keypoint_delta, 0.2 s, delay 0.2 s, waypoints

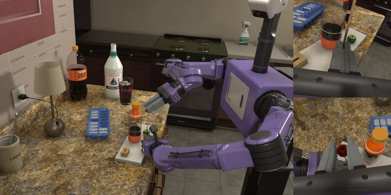R 30 480 955, -81 53 -26, -30 0 95, 22. L 31 619 951, -29 21 93, 95 0 30, 3. Base. Camera 701, 2 42 91, 100 -5 0

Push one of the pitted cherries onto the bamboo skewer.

R499534499498499504501499496 L500500500495500499504499501 B500500500
